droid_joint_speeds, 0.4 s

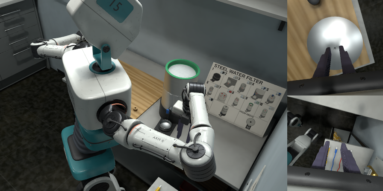R joints 129 63 -115 130 -71 88 -151, 332 -254 273, 0 0 -100, 54 -84 0, 32. L joints 111 132 -116 102 -106 82 -103, 128 631 67, 0 0 -100, -97 -23 0, 24. Torso joints 383. Base. Camera -148 -803 1119, 34 67 -66, 91 -41 5

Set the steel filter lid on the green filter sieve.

[0.00, 0.00, 0.00, 0.00, 0.00, 0.00, 0.00, 0.75, 0.07, 0.00, -0.15, -0.06, -0.06, -0.10, -0.01, 0.81, 0.000, 0.000, 0.000, 0.000]
